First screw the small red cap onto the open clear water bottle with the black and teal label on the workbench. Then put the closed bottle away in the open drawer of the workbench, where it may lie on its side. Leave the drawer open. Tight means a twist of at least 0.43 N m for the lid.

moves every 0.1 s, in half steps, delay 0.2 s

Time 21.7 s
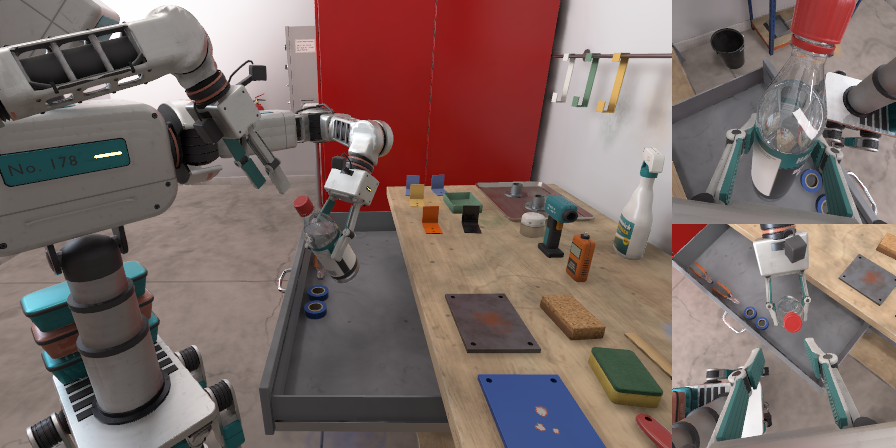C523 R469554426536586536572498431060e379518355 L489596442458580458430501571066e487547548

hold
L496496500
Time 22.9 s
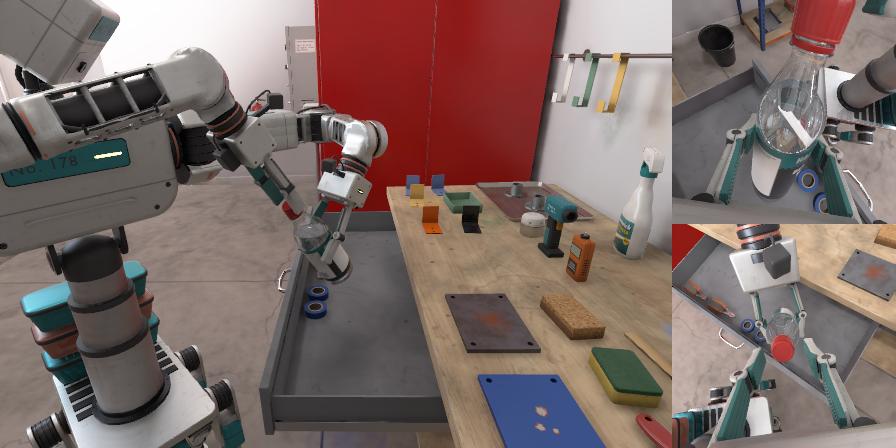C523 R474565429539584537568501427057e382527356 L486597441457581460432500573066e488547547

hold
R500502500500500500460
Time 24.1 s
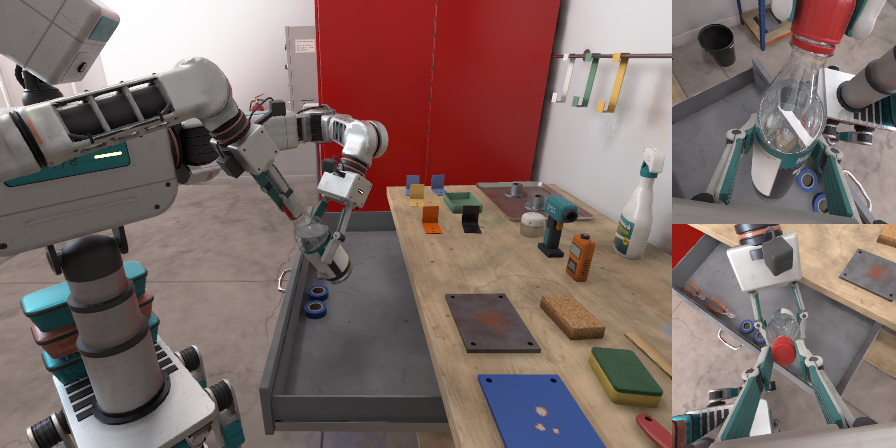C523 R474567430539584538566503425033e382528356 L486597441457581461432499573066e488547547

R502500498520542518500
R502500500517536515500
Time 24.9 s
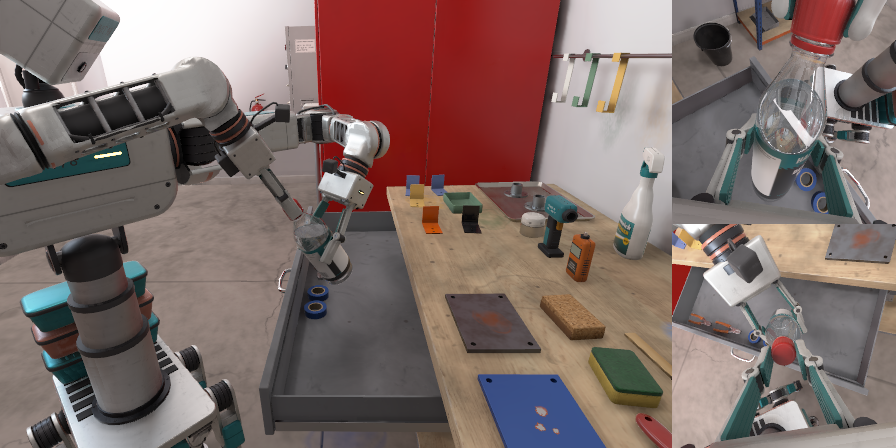C523 R474567430539584537544518412033e382529356 L486597441455581462433497574066e488548546

hold
R500498500502506502521
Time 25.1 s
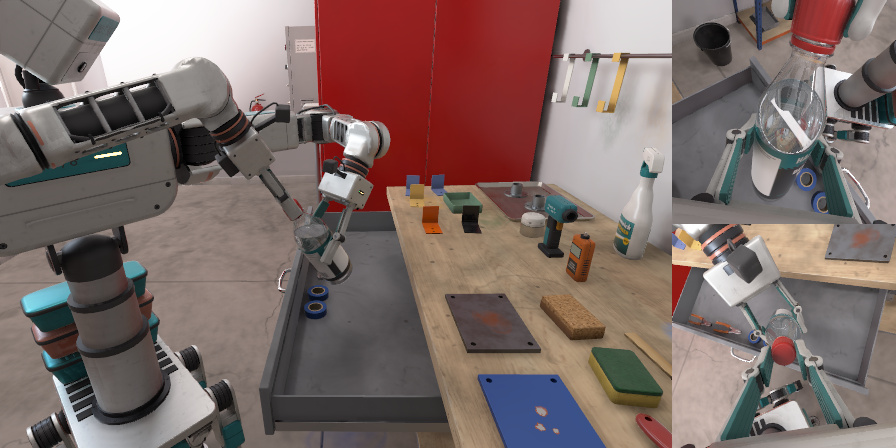C523 R474567430539584537544519412033e382529356 L486597441455581462433497574066e488548546

hold
hold
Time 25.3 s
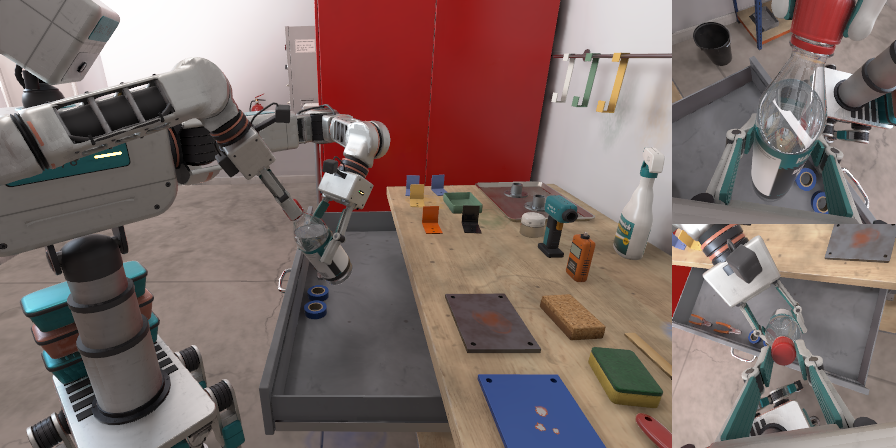C523 R474567430539584537544519412033e382529356 L486597441455581462433497574066e488548546

hold
R500500500
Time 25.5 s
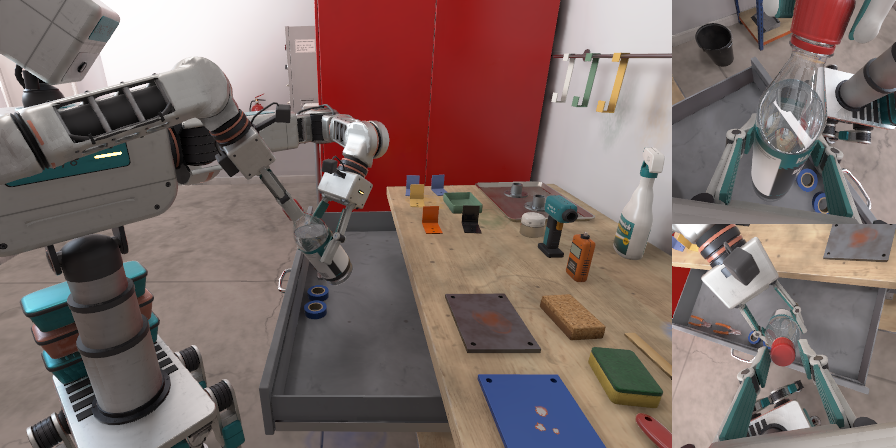C523 R474567430539584537542519412054e382528356 L486597441457581461432500573066e488547547

hold
R495490494502500500503
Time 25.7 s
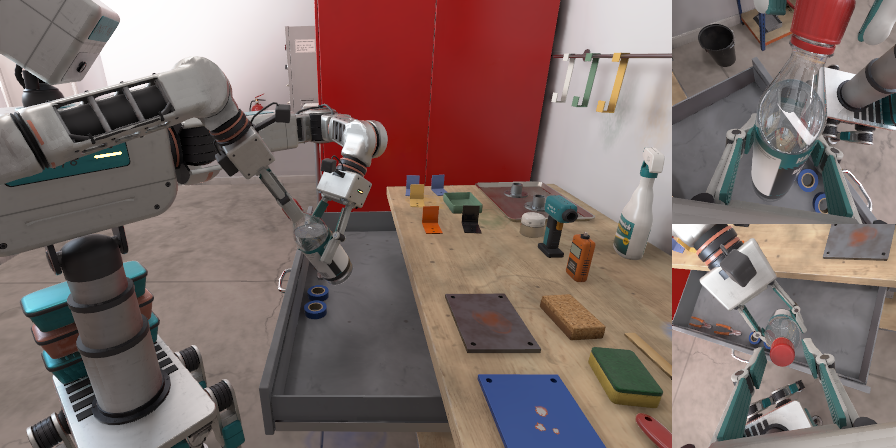C523 R474567430539584537542520411054e382529356 L486597441457581460432500573066e488547547

R485472489
R474444476500500500506
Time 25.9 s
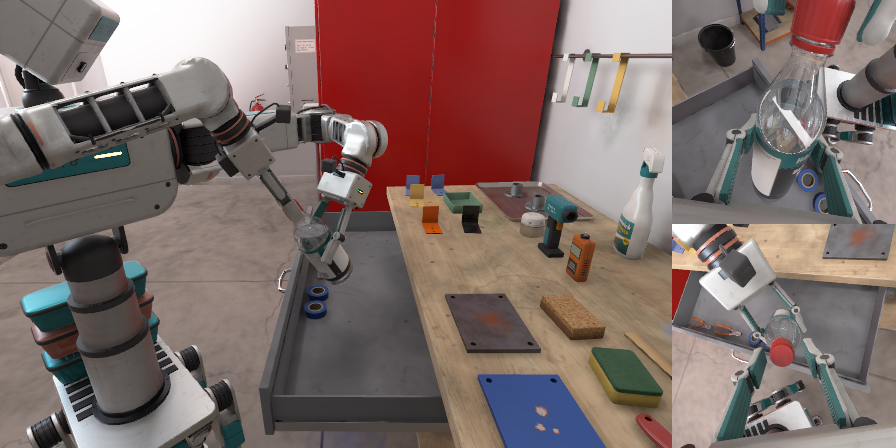C523 R475566430539584537542520411057e382529356 L486597441457581461432500573066e488547547

R460414461
R452396456500500500505 L506500497506496495500
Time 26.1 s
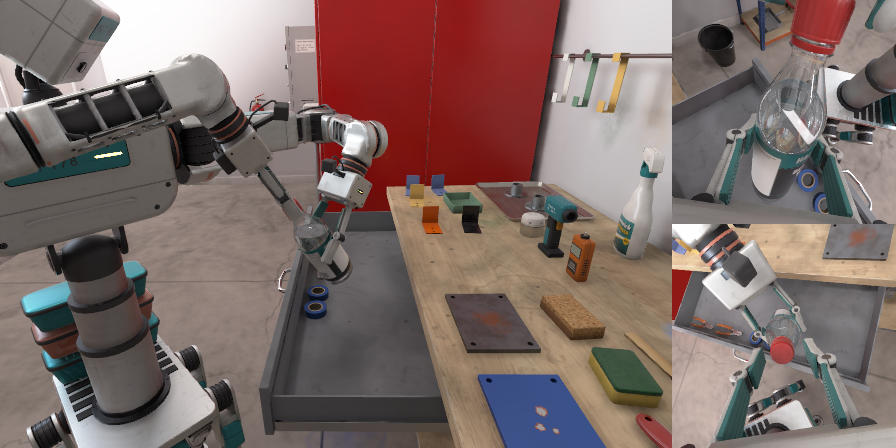C523 R472562427539584538542520411063e381527354 L486597441457581461432499573066e488548547

R450394454 L516510495517488490500
R454408460 L529524485531478483500e525490460
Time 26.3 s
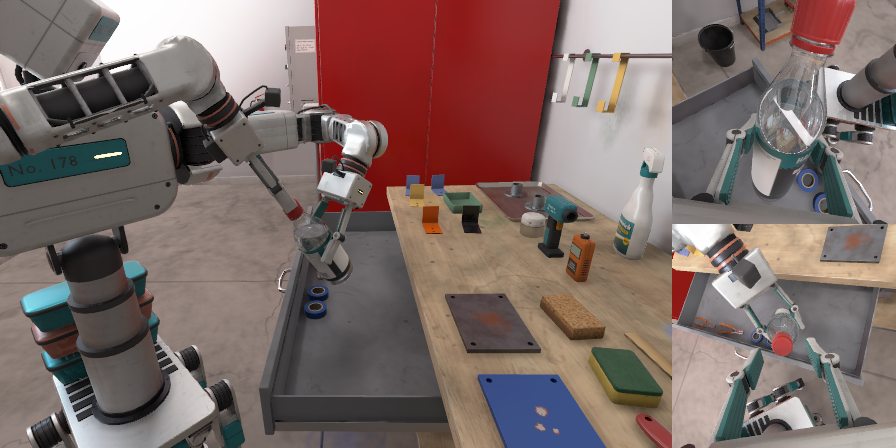C523 R470555425540584537542520411068e378522352 L486597441457582461431499573066e488547547

R465430469 L542540478544468478500e536486435
R478454480 L552548475554460473500e543482414
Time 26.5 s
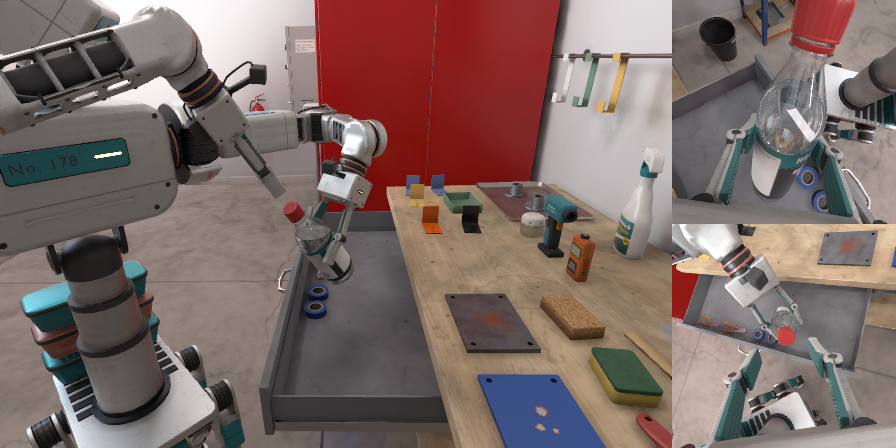C523 R466547421540584537542520411068e375518349 L488598440462585464428497569066e489547544

R487474489 L558552473558454471500e545484396
R495488494 L560552473559452469500e545480376
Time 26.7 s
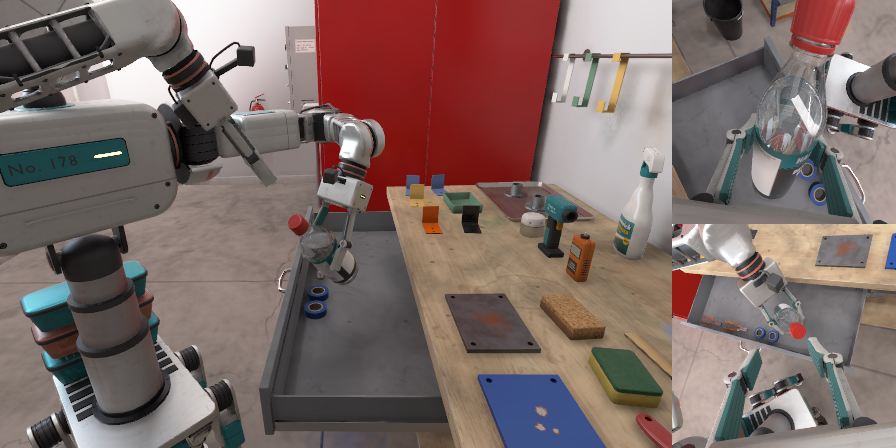C523 R463543419540584538542520411068e373516348 L492603439470592473421492561066e493546538

L560552473561452466500e540478364
L558554475561452466500e533476354
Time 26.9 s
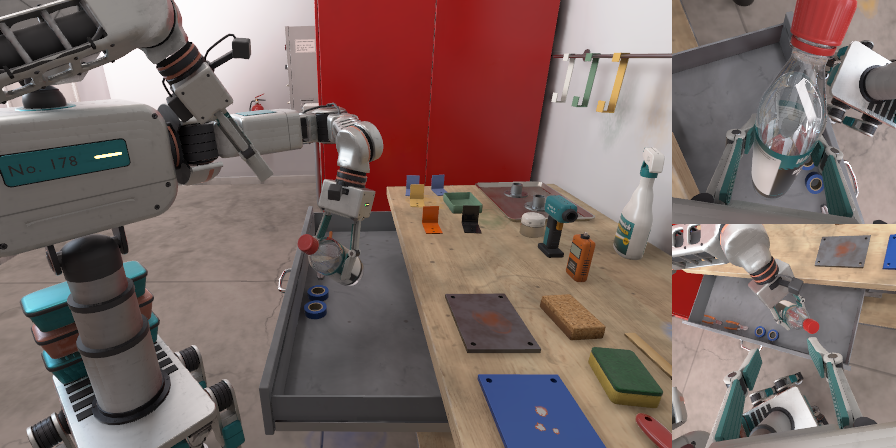C523 R463541419539584538542520411068e372515348 L496607436480597485413490549066e496545529

L554554475561454466500
L548558480561454466500
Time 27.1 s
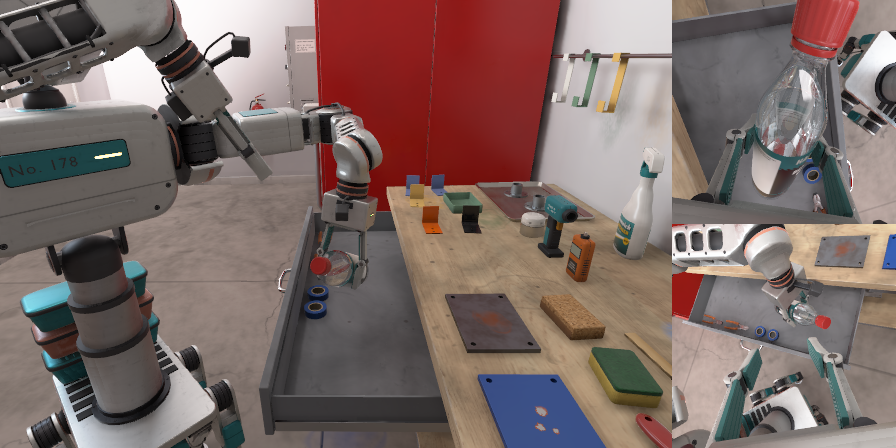C523 R463541418539584538542520411068e372515348 L501612434489599500407490535066e499543518

L543560482561454466500
L539570483550462472500
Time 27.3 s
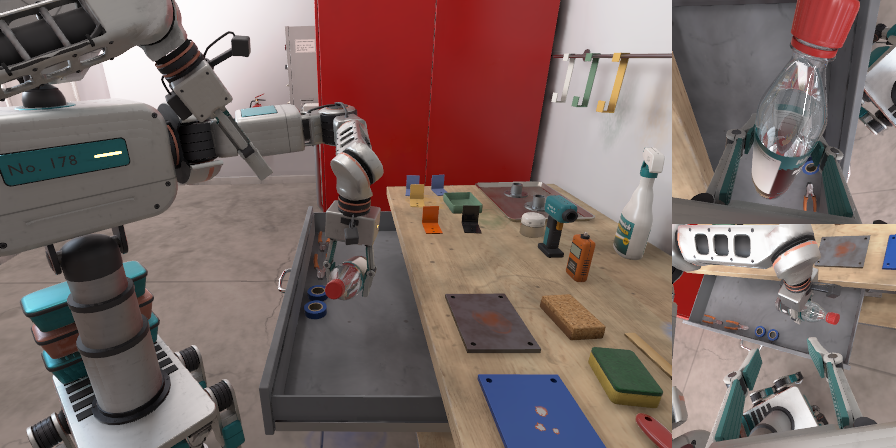C523 R463541419539584538542520411068e372514348 L505617433496599516403493522066e501542506

L533584483532476481500
L527600486
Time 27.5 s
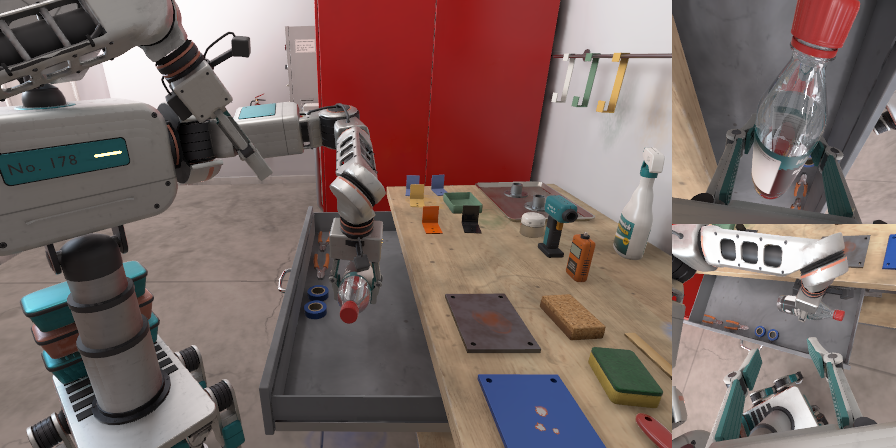C523 R463541418539584538542520411068e372514348 L508622431501595531400498509066e501542493

L519610492
L510612495
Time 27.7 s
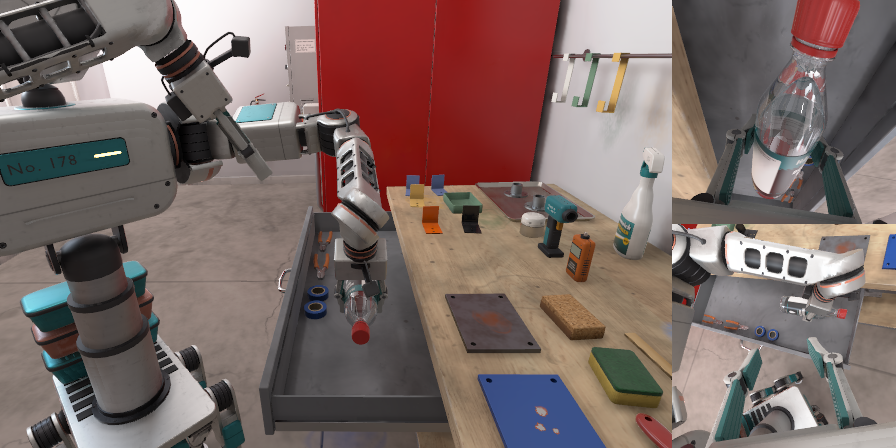C523 R463541418539584538542520411068e372514348 L511632430503593538400502504066e500545486

L504610498500500498500
L500596498
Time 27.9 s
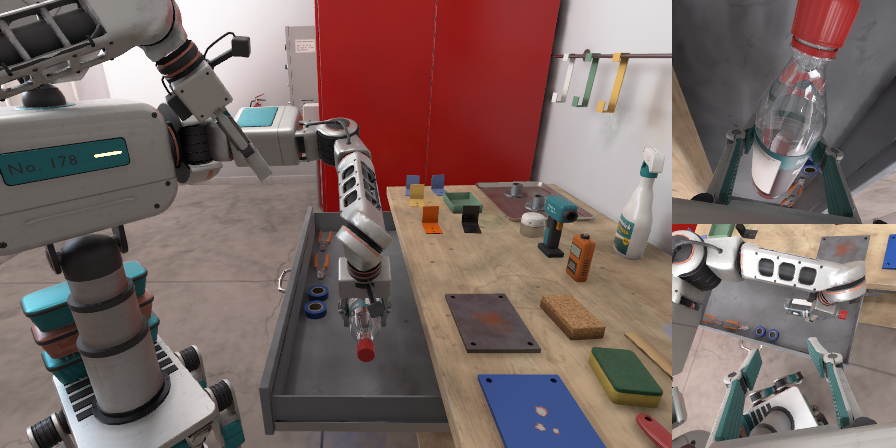C523 R463541418539584538542520411068e372514348 L512639429503592538400502504066e500551483

L500576500
L500550500
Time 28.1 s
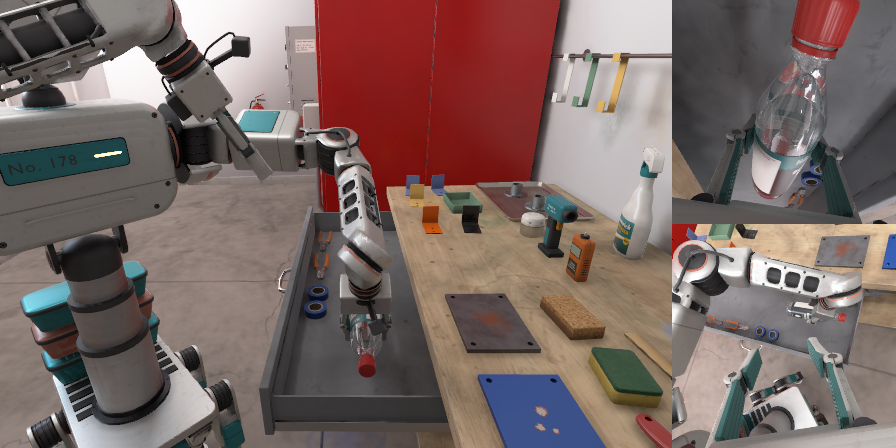C523 R463541418539584538542520411068e372514348 L512648429503592538400502504066e499556482

hold
L498508500
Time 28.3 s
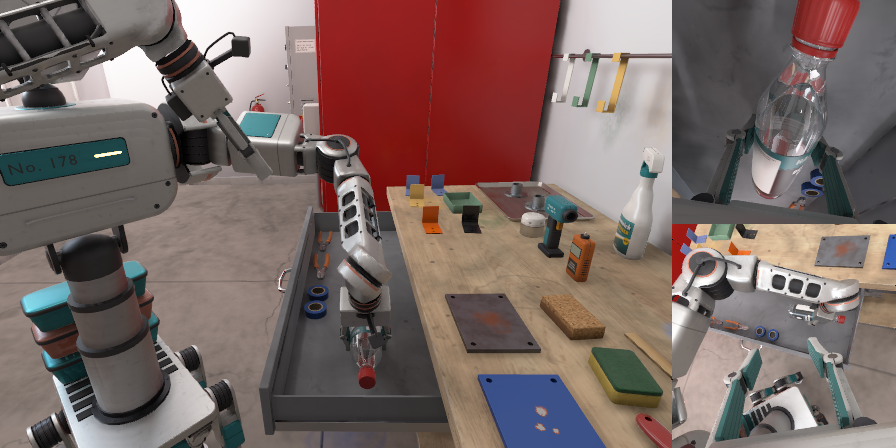C523 R463541418539584538542520411068e372514348 L512654429504593538400502504066e499559481

hold
hold
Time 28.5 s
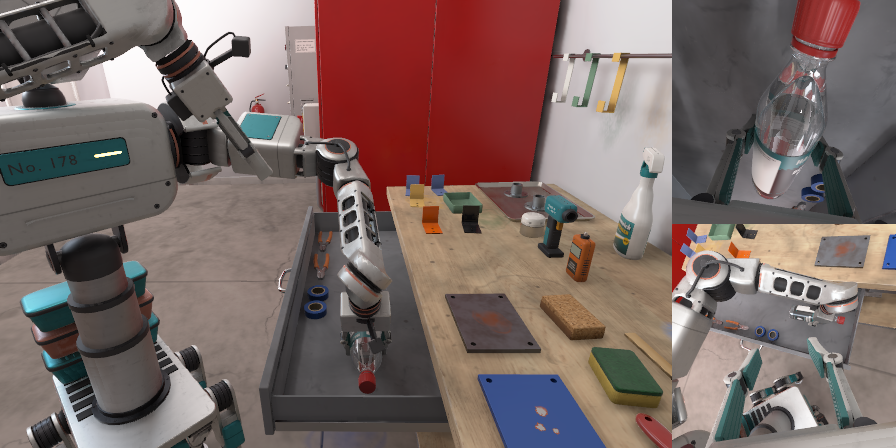C523 R463541418539584538542520411068e372514348 L512654429504593538400502504066e499559481

hold
hold
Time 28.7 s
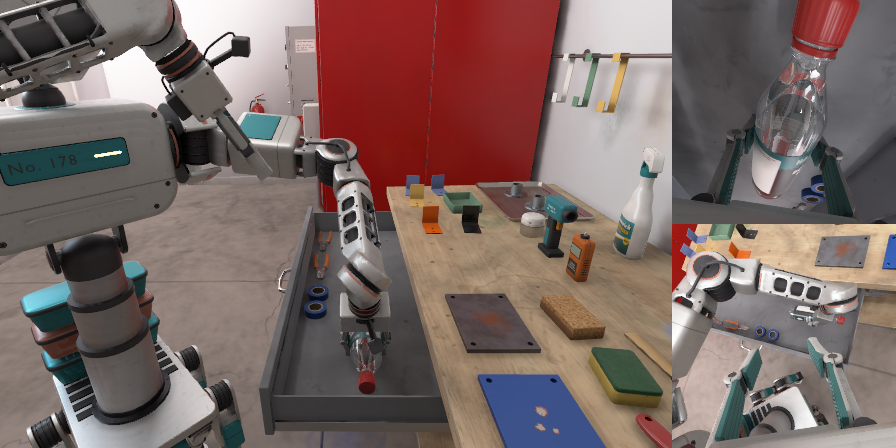C523 R463541419539584538542520411068e372514348 L512654429504593538400503504066e499560481

L500498500
L500502500
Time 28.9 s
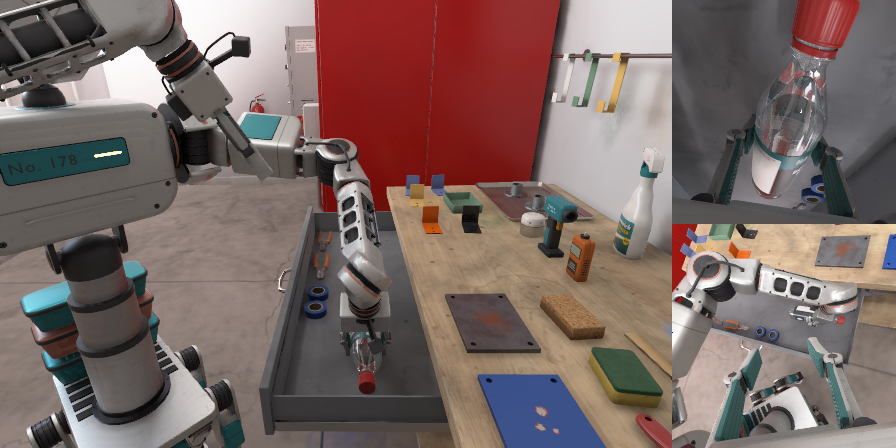C523 R463541419539584538542520411068e372514348 L512654429504593538400502504066e499560481

L500508500
L498510498
